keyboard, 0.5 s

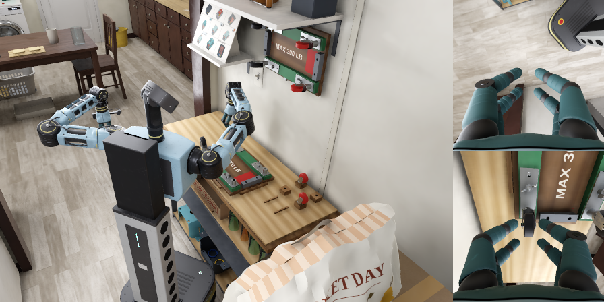R 37 974 1664, -3 100 -2, -84 -4 -54, 30, tips 18 -23 131, 19 23 131, -19 23 131, -19 -23 131. L -615 965 1565, 0 100 0, 29 0 -96, 19, tips 18 17 131, 19 -18 131, -19 -18 131, -19 17 131. Base. Camera 1129, 0 57 82, 100 -1 0

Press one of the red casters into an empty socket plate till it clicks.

R> d87 f3 s89 k3 q45 j2 L> x1
